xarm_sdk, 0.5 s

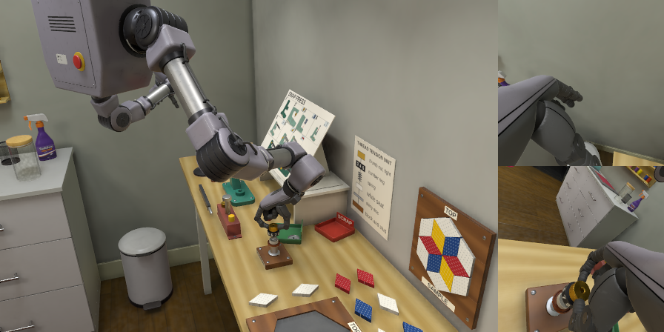R 227 -400 104, 1 0 -100, -25 97 0, 12, tips 15 27 108, 22 62 109, 5 45 62, -12 42 56, -28 40 51. L 546 418 301, 38 6 -92, 2 -100 -5, 96, tips 15 12 123, 26 -105 124, 5 -106 125, -16 -106 122, -40 -102 103. Camera -637 -1060 779, 70 60 -40, 64 -77 -4
right.set_servo_cartesian([227.4, -400.2, 103.9, -179.8, 0.6, -165.4])
right.set_gripper_position(106)
right.move_thumb(14.8, 26.6, 108.2)
right.move_index(22.3, 62.4, 109.3)
right.move_middle(5.0, 44.7, 62.3)
right.move_ring(-11.7, 42.0, 56.0)
right.move_little(-27.8, 40.3, 50.7)
left.set_servo_cartesian([545.7, 417.7, 300.5, -176.6, -22.4, -0.3])
left.set_gripper_position(850)
left.move_thumb(15.0, 12.0, 123.1)
left.move_index(25.9, -105.4, 124.4)
left.move_middle(5.0, -106.2, 125.3)
left.move_ring(-16.1, -106.4, 121.7)
left.move_little(-39.7, -102.0, 103.2)

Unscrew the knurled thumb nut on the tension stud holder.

right.set_servo_cartesian([225.8, -398.7, 104.0, -180.1, 0.0, -144.3])
right.set_gripper_position(0)
right.move_thumb(17.2, 38.2, 103.8)
right.move_index(21.3, 50.5, 103.7)
right.move_middle(5.0, 44.8, 62.4)
right.move_ring(-11.6, 42.1, 55.9)
right.move_little(-27.4, 39.6, 51.2)
left.set_servo_cartesian([545.7, 417.9, 300.7, -176.7, -22.4, -0.3])
